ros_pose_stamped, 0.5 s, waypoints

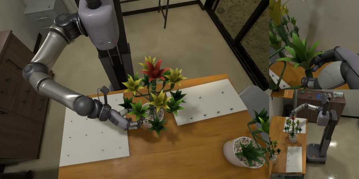R 553 117 300, -28 82 -50, 95 32 0, 21, tips 12 22 105, 20 56 106, 5 56 105, -8 34 54. Base. Camera 712 122 807, -48 -1 -88, 14 99 -9
pose: {position: {x: 0.5533, y: 0.1173, z: 0.2997}, orientation: {x: -0.506, y: -0.704, z: -0.289, w: 0.407}}
gripper: {position: 0.0211}
thumb: {thumb_x: 0.0124, thumb_y: 0.0222, thumb_z: 0.1045}
index: {index_x: 0.0202, index_y: 0.0560, index_z: 0.1056}
middle: {middle_x: 0.0053, middle_y: 0.0557, middle_z: 0.1053}
ring: {ring_x: -0.0085, ring_y: 0.0337, ring_z: 0.0542}
base: {forward: 0.0000, left: 0.0000, turn_left: 0.000}

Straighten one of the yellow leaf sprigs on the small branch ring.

pose: {position: {x: 0.5452, y: 0.0625, z: 0.3196}, orientation: {x: -0.506, y: -0.702, z: -0.289, w: 0.410}}
gripper: {position: 0.0293}
thumb: {thumb_x: 0.0124, thumb_y: 0.0182, thumb_z: 0.1045}
index: {index_x: 0.0202, index_y: 0.0600, index_z: 0.1056}
middle: {middle_x: 0.0054, middle_y: 0.0606, middle_z: 0.1053}
ring: {ring_x: -0.0085, ring_y: 0.0336, ring_z: 0.0557}
base: {forward: 0.0000, left: -0.0003, turn_left: 0.000}
